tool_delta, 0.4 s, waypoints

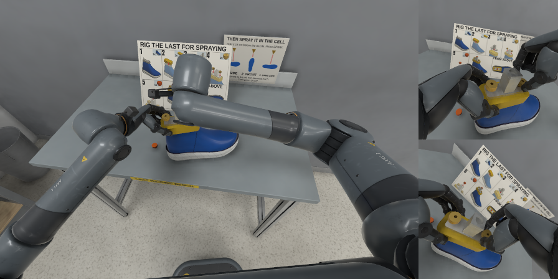R -55 390 424, 0 100 0, -5 0 100, 7, tips 19 30 123, 25 62 124, 6 45 63, -14 43 57. L -139 427 409, 69 71 14, 20 0 -98, 52, tips 17 -12 124, 27 -80 125, 6 -80 125, -15 -73 121. Base. Head -4 51. Camera 594, 0 78 63, 100 0 0

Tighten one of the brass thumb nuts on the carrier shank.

R499500500500500500561t499463500i504540500m500545561r498539565 L499500500500500500485t505460489i498526494m500515496r500500500 B500500500 E501500
